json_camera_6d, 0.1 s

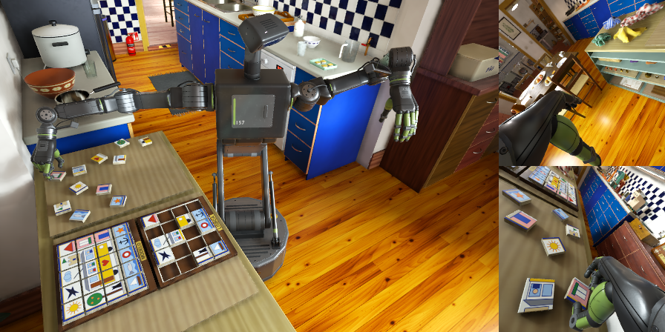R -750 29 1168, -3 78 62, 4 62 -78, 32, tips 16 14 109, 15 80 110, 7 43 74, -10 40 66, -21 39 60. L 464 -125 991, -4 78 62, -10 -62 78, 96, tips 15 12 123, 21 -106 124, 4 -106 125, -13 -107 122, -28 -104 102. Base. Camera 813, 4 -78 -62
{"right": {"position": [-0.750, 0.029, 1.168], "rotation": [0.999, 0.002, 0.047, 0.036, 0.622, -0.782], "gripper": 0.032, "thumb": [0.016, 0.014, 0.109], "index": [0.015, 0.080, 0.110], "middle": [0.007, 0.043, 0.074], "ring": [-0.010, 0.040, 0.066], "little": [-0.021, 0.039, 0.060]}, "left": {"position": [0.464, -0.125, 0.991], "rotation": [-0.994, 0.029, -0.103, -0.099, -0.624, 0.776], "gripper": 0.096, "thumb": [0.015, 0.012, 0.123], "index": [0.021, -0.106, 0.124], "middle": [0.004, -0.106, 0.125], "ring": [-0.013, -0.107, 0.122], "little": [-0.028, -0.104, 0.102]}, "base": [0.000, 0.000, 0.000]}

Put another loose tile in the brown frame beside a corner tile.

{"right": {"position": [-0.754, 0.033, 1.173], "rotation": [0.999, 0.006, 0.051, 0.036, 0.623, -0.781], "gripper": 0.032, "thumb": [0.016, 0.014, 0.109], "index": [0.015, 0.080, 0.110], "middle": [0.007, 0.043, 0.074], "ring": [-0.010, 0.040, 0.065], "little": [-0.021, 0.039, 0.060]}, "left": {"position": [0.465, -0.125, 0.991], "rotation": [-0.994, 0.028, -0.104, -0.099, -0.625, 0.775], "gripper": 0.096, "thumb": [0.015, 0.012, 0.123], "index": [0.021, -0.106, 0.124], "middle": [0.004, -0.106, 0.125], "ring": [-0.013, -0.107, 0.122], "little": [-0.028, -0.104, 0.102]}, "base": [0.000, 0.000, 0.000]}
